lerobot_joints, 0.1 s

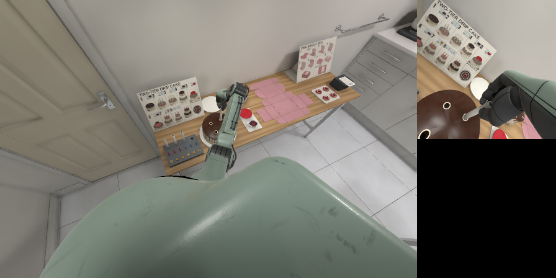R joints 61 36 68 22 -74 -42, 498 -567 1015, -1 -5 -100, 94 -34 1, 8, tips 20 41 149, 30 66 150, 8 69 150, -14 50 73. Torso joints 788. Base. Head -44 60. Camera 78 -46 1751, 36 -35 -87, -69 -72 0
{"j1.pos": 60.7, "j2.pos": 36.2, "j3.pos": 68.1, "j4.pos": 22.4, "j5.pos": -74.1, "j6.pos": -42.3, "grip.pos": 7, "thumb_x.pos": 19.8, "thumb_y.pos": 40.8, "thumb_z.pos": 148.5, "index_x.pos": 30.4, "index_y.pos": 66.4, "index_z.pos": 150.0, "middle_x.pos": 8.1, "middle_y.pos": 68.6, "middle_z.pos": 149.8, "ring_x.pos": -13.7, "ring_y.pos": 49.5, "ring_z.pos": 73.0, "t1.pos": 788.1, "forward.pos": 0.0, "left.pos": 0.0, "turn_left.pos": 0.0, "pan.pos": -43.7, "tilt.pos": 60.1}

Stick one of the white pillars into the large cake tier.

{"j1.pos": 60.7, "j2.pos": 36.1, "j3.pos": 67.3, "j4.pos": 22.4, "j5.pos": -73.4, "j6.pos": -42.7, "grip.pos": 0, "thumb_x.pos": 19.8, "thumb_y.pos": 43.8, "thumb_z.pos": 147.2, "index_x.pos": 30.6, "index_y.pos": 64.4, "index_z.pos": 149.0, "middle_x.pos": 8.0, "middle_y.pos": 66.5, "middle_z.pos": 148.7, "ring_x.pos": -13.7, "ring_y.pos": 49.5, "ring_z.pos": 72.9, "t1.pos": 788.1, "forward.pos": 0.0, "left.pos": 0.0, "turn_left.pos": 0.0, "pan.pos": -43.7, "tilt.pos": 60.1}
